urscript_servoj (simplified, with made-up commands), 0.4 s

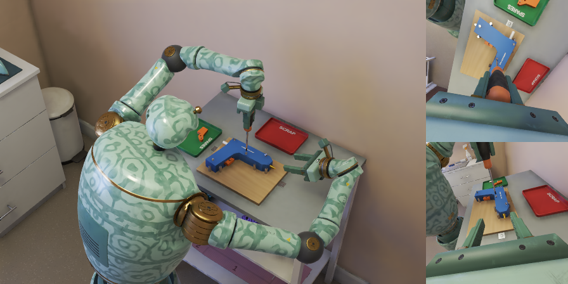R joints 84 46 -53 81 -79 105 -104, 569 -166 122, -25 88 -40, 96 27 -1, 56. L joints 137 11 -92 82 -104 120 -32, 522 10 209, 0 -1 -100, 90 45 -1, 31. Torso joints 147. Base. Camera -444 -1042 1514, 44 56 -70, 79 -61 0
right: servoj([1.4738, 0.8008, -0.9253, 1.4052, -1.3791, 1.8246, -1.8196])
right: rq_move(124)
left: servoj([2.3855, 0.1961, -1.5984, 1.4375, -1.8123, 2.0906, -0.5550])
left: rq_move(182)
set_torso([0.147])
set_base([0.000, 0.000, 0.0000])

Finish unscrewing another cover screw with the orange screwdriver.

right: servoj([1.4738, 0.8001, -0.9260, 1.4027, -1.3791, 1.8259, -1.8219])
right: rq_move(123)
left: servoj([2.3491, 0.1999, -1.5922, 1.4547, -1.8352, 2.0802, -0.2582])
left: rq_move(255)
set_base([0.000, 0.000, 0.0002])
